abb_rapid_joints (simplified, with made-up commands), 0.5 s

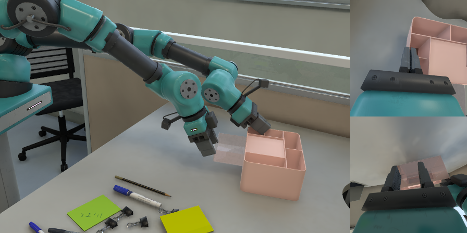R joints -14 66 72 -44 26 45, 851 -35 82, 44 12 -89, -5 99 10, 42. L joints -2 82 25 138 -22 25, 991 104 97, 81 2 -58, 3 -100 1, 2. Camera 961 -823 537, -24 87 -42, 96 28 3
T_ROB_R: MoveAbsJ [-14.5,66.0,71.7,-43.7,25.7,45.3], v10, fine, tool0;
T_ROB_R: g_MoveTo 42.2;
T_ROB_L: MoveAbsJ [-2.2,81.6,25.4,138.4,-22.2,25.3], v10, fine, tool0;
T_ROB_L: g_MoveTo 1.9;

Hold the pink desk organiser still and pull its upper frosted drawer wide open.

T_ROB_R: MoveAbsJ [-14.5,66.0,71.8,-43.7,25.7,45.2], v10, fine, tool0;
T_ROB_R: g_MoveTo 57.2;
T_ROB_L: MoveAbsJ [-2.4,81.8,25.0,137.6,-22.7,26.4], v10, fine, tool0;
T_ROB_L: g_MoveTo 17.9;
